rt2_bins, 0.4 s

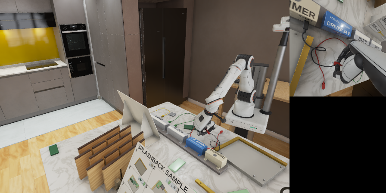R 542 -134 52, -60 16 -78, 50 -69 -53, 0, tips 24 51 154, 26 80 157, 9 64 89, -14 61 79, -31 59 72. Base. Camera 1623 164 795, -72 -57 -40, -60 80 -4

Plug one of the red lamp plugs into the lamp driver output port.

0 141 129 128 99 82 61 254 128 128 128 128 128 128 128 128 128 128 128 128 128 128 128 128 128 128
